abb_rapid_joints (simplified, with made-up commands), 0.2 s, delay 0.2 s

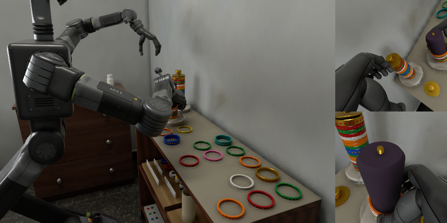R joints 66 18 -72 92 -137 53 -102, 530 107 95, -8 59 -81, 99 14 0, 64, tips 16 6 125, 21 87 125, 4 84 124, -13 80 122, -28 82 109. L joints 145 65 -124 96 113 -65 -4, 485 332 332, 0 0 -100, -86 51 0, 67, tips 15 -6 124, 21 -88 125, 4 -88 125, -13 -88 121, -27 -90 108. Torso joints 270. Base. Camera 119 -982 475, 32 89 -34, 94 -34 -1
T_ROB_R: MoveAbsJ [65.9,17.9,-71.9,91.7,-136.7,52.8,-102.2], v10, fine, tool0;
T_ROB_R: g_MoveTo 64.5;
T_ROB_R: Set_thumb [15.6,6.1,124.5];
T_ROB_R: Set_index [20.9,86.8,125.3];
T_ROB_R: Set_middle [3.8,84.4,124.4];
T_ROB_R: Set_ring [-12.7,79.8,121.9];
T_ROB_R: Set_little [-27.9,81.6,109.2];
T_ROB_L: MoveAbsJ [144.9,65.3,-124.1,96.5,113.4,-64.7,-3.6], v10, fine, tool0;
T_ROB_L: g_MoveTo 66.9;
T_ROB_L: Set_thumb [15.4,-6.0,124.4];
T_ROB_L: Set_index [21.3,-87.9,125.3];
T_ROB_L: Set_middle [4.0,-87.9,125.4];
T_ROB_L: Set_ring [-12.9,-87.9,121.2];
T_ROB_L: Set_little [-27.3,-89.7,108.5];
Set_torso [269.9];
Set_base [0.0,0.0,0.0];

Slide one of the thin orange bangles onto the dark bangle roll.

T_ROB_R: MoveAbsJ [65.8,17.9,-71.9,91.7,-136.8,52.8,-102.2], v10, fine, tool0;
T_ROB_R: g_MoveTo 63.7;
T_ROB_R: Set_thumb [15.5,4.9,124.5];
T_ROB_R: Set_index [21.0,87.8,125.3];
T_ROB_R: Set_middle [3.8,85.4,124.4];
T_ROB_R: Set_ring [-12.7,80.0,121.9];
T_ROB_R: Set_little [-28.0,82.4,109.2];
T_ROB_L: g_MoveTo 67.2;
T_ROB_L: Set_thumb [15.4,-6.2,124.4];
T_ROB_L: Set_index [21.6,-87.9,125.3];
T_ROB_L: Set_middle [4.0,-88.0,125.4];
T_ROB_L: Set_ring [-12.9,-88.1,121.2];
T_ROB_L: Set_little [-27.2,-89.7,108.5];
Set_base [0.0,-0.1,0.0];
